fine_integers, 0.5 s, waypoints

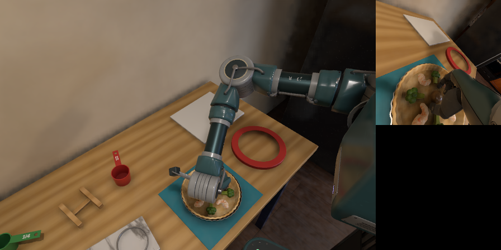R 384 10 847, 0 0 -100, -1 -100 0, 25, tips 15 18 124, 15 75 125, 6 43 72, -10 40 64, -22 39 56. Base. Camera 262 422 1603, 32 -62 -72, -89 -46 0
38412,999,84710,31391,-217,-68,2540,1455,1845,12408,1481,7460,12544,603,4310,7250,-965,4035,6382,-2168,3931,5571,0,0,0

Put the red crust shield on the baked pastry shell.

38493,1034,86180,31389,-217,-69,2437,1449,1865,12409,1478,7424,12543,599,4321,7394,-971,4012,6561,-2147,3916,5999,2,-2,0
